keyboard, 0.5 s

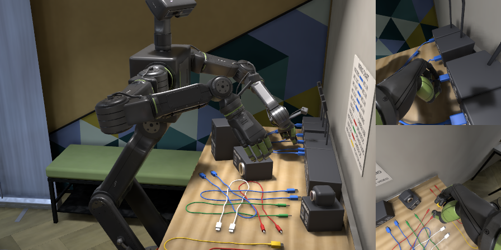R 215 503 1151, 38 84 39, 43 21 -88, 19, tips 15 30 125, 21 64 125, 4 64 125, -12 65 122, -27 67 109. L 487 764 1809, 40 91 -4, -14 2 -99, 0, tips 15 -43 105, 18 -58 107, 7 -45 63, -10 -43 56, -22 -42 51. Base. Camera 794, 0 35 94, 100 0 0

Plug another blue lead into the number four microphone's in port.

-
